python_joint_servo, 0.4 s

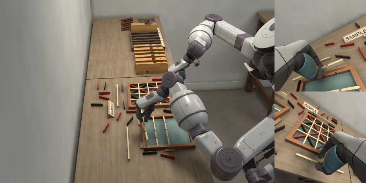R joints 129 72 -89 140 62 -85 77, 575 -254 53, -7 0 -100, 99 -14 -6, 5, tips 22 40 153, 24 76 155, 9 54 93. L joints 105 34 -59 111 37 -102 69, 795 85 82, 9 1 -100, -97 -21 -9, 0, tips 21 -47 154, 25 -69 155, 9 -55 83. Torso joints 302. Base. Camera 898 1373 1109, -5 -83 -55, -100 7 -2
right.servo_j([2.258, 1.256, -1.552, 2.448, 1.086, -1.485, 1.349])
right.gripper.move(0.005)
right.move_thumb(0.022, 0.040, 0.153)
right.move_index(0.024, 0.076, 0.155)
right.move_middle(0.009, 0.054, 0.093)
left.servo_j([1.833, 0.589, -1.034, 1.940, 0.650, -1.788, 1.211])
left.gripper.move(0.000)
left.move_thumb(0.021, -0.047, 0.154)
left.move_index(0.025, -0.069, 0.155)
left.move_middle(0.009, -0.055, 0.083)
torso.move(0.302)
base.move(0.000, 0.000, 0.000)

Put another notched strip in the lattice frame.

right.servo_j([2.258, 1.256, -1.552, 2.448, 1.085, -1.487, 1.349])
right.move_index(0.024, 0.077, 0.155)
right.move_middle(0.009, 0.054, 0.092)
left.servo_j([1.869, 0.663, -1.130, 2.201, 0.732, -1.883, 1.392])
left.move_thumb(0.022, -0.053, 0.152)
left.move_index(0.025, -0.063, 0.154)
left.move_middle(0.009, -0.054, 0.084)
